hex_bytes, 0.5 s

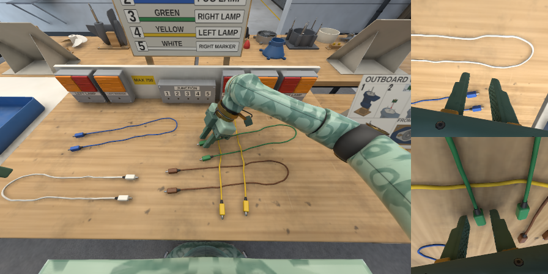R -1 408 288, -47 87 -15, 29 -1 -96, 30. L -470 301 131, 3 99 15, -98 0 19, 29. Base. Head 0 53. Camera 428, 0 80 60, 100 0 0

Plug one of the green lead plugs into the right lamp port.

8007FF81180980181AFF5800800800800800800BC7800800800800800
